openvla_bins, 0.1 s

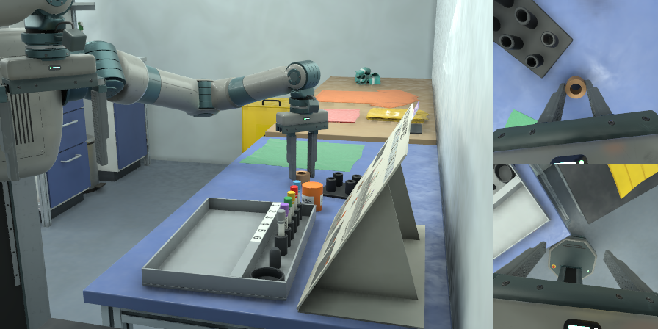R -293 -1 916, 1 96 27, -81 17 -56, 128. L 145 24 1545, 2 96 27, -93 12 -35, 43. Base. Camera 472, -1 -96 -27

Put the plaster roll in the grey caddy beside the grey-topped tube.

128 128 128 128 128 128 255 127 114 122 128 128 128 76 128 128 128
